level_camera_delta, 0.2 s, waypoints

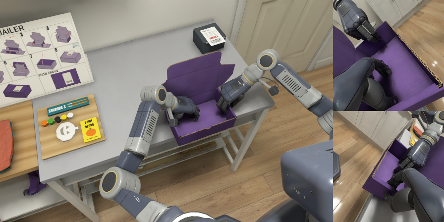R 229 861 589, 0 100 0, -94 0 -35, 4, tips 16 47 120, 23 65 125, 7 66 124, -10 43 56, -22 41 52. L 55 897 554, 0 100 1, -93 0 -36, 53, tips 13 -15 124, 24 -84 125, 7 -81 125, -10 -41 66, -21 -40 59. Base. Camera 1715, -2 83 56, 100 2 0

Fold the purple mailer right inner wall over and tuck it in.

R500497501500500500497t504526484i498484495m499486494r500500500l500500499 L498514498499500500508t505506501i499503500m499494501r500500499l500500500
